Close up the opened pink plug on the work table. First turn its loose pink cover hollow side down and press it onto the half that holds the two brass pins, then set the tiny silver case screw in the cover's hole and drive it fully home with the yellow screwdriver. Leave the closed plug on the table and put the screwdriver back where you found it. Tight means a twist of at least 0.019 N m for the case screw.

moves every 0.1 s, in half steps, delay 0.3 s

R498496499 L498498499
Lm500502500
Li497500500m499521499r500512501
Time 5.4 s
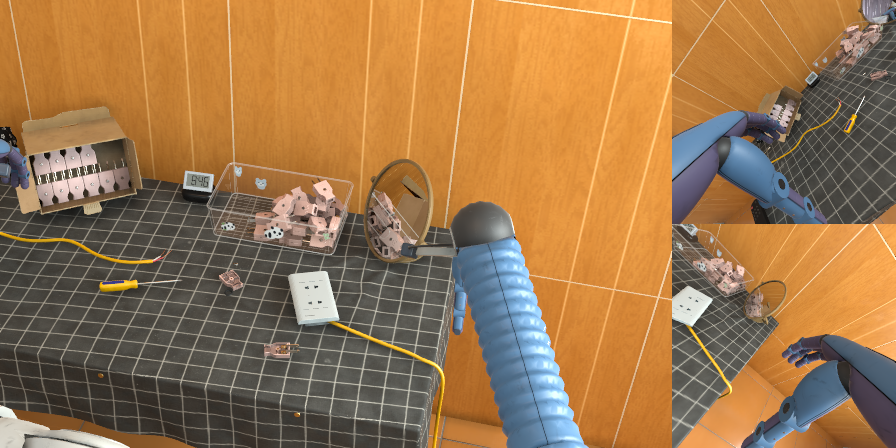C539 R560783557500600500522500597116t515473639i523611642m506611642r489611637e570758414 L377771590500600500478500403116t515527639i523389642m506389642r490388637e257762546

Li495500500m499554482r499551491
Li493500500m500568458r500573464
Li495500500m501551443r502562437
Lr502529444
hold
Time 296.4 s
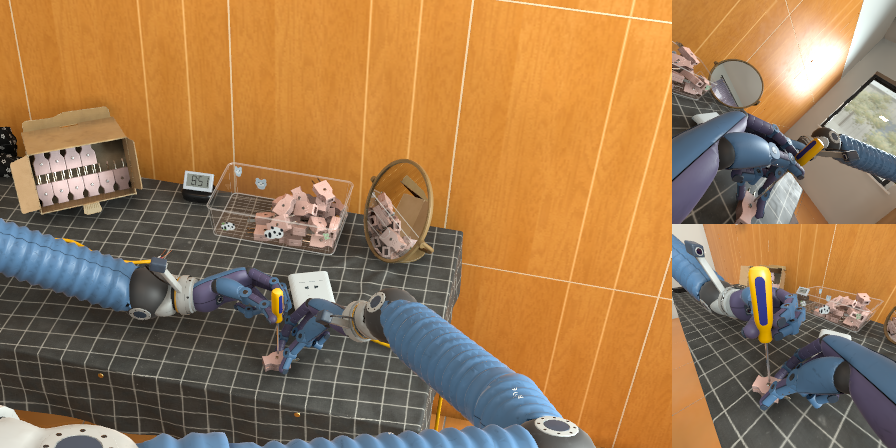C539 R491827565438577483474501596015t517519645i515561642m507537567r491532559e570743444 L487802565576495435435507424009t516472644i522446643m507448642r491471561e325755567

L493498490499470497500e476612442
L493496492499470497500e489570462
L495496491501470498500e503524488
L498498490500470500500e512504499
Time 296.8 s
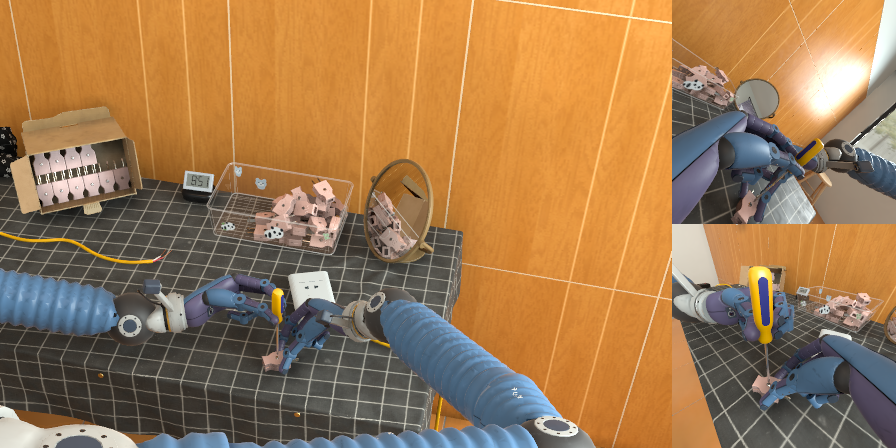C539 R491827565438577483474501596015t517519645i515561642m507537567r491532559e569743444 L487802564589495454454506411009t516472644i522446643m507448642r491471561e312778558

L498498490500470500500e516504499
L497496488501458498500e524542476
L498498481501438498500e544582452
L499500478500424500500
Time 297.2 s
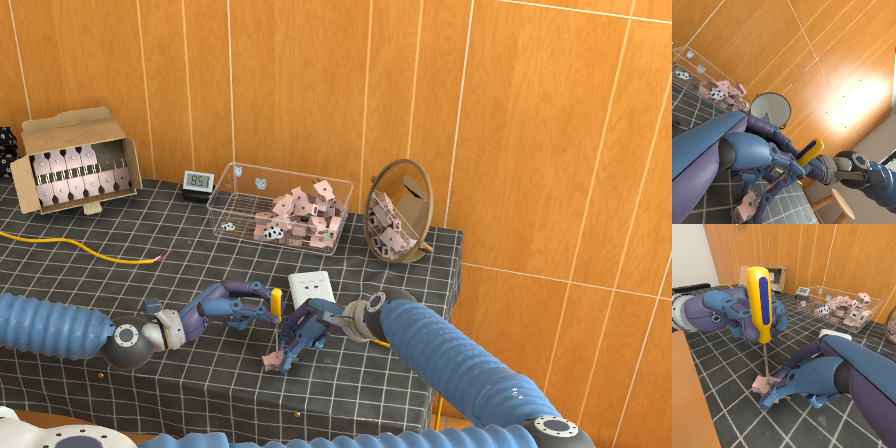C539 R491827565438577483474501596015t517519645i515561642m507537567r491532559e569743444 L486802564597495476477506403009t516472644i522446643m507448642r491471561e310786554

L504498478500422500500
L505498480500430500500e603580436
L503498488499456497500e572548459
L500494496501482498500
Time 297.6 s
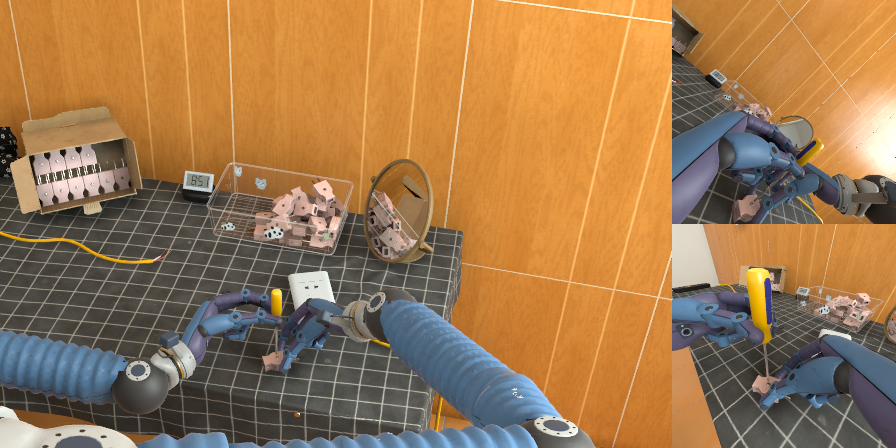C539 R491827565438577483474501596015t517519645i515561642m507537567r491532559e569743444 L486803563598495520521507402009t516472644i522446643m507448642r491471561e318798546

L498496499
L498496499501498498500
hold
hold
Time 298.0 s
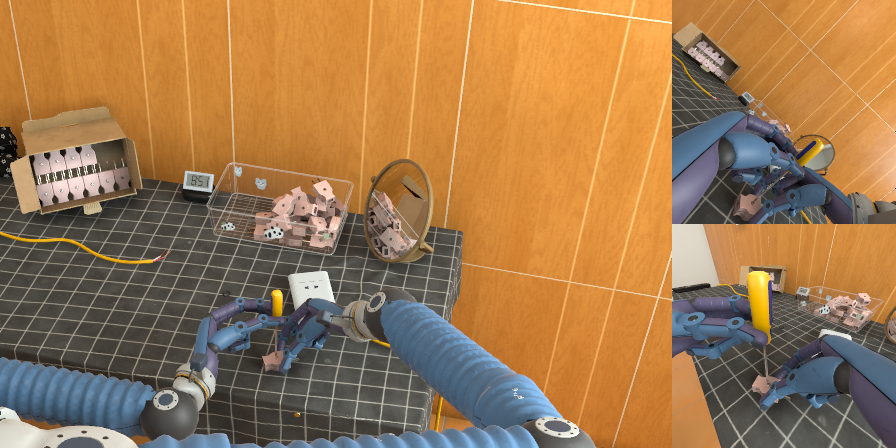C539 R491827565438577483473501596015t517519645i515561642m507537567r491532559e569743444 L486803563589495545545507411009t516472644i522446643m507448642r491471561e331809538

hold
L499496497
hold
L501500498
hold
